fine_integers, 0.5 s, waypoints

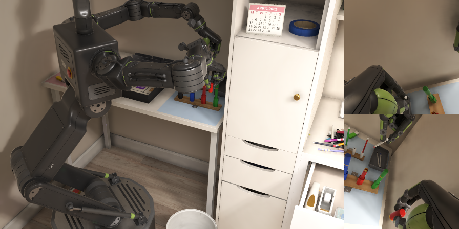R 453 -233 200, -1 0 -100, 97 24 -1, 6, tips 15 36 124, 23 57 125, 7 58 125, -10 43 56, -22 42 51. L 560 -73 233, -9 -10 -99, -78 63 1, 0, tips 15 -39 125, 16 -54 126, 7 -43 67, -10 -40 60, -21 -40 54. Base. Camera -401 -1419 1006, 41 73 -55, 87 -49 0
45277,-23265,19966,-19305,-24710,32,631,1467,3634,12369,2340,5731,12489,674,5798,12519,-1043,4258,5592,-2207,4218,5067,56004,-7345,23292,13060,-27180,801,0,1486,-3863,12469,1616,-5441,12588,670,-4327,6689,-987,-4041,5966,-2149,-4027,5408,0,0,0

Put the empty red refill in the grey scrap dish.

45290,-23265,19951,-19303,-24713,26,0,1590,5055,11861,2242,5013,12165,574,4970,12163,-1064,4280,5578,-2136,4133,5135,62591,-6030,16756,15941,-32268,-4322,46,1646,-4693,12241,1733,-4553,12290,670,-4428,6549,-1039,-4096,5913,-2142,-4054,5316,8,6,4
